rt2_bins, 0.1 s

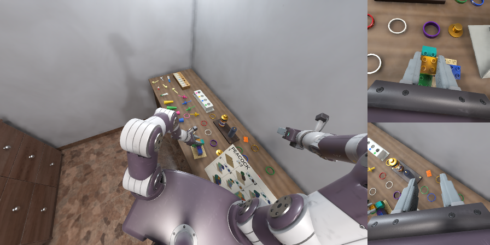R 463 -325 418, 71 1 -70, 1 -100 0, 43. L 454 69 102, 38 -60 -71, -85 -53 -1, 31. Base. Camera 12 24 907, 56 20 -80, 34 -94 0

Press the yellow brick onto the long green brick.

0 128 128 128 128 128 128 138 128 128 126 128 128 128 255 128 128 128
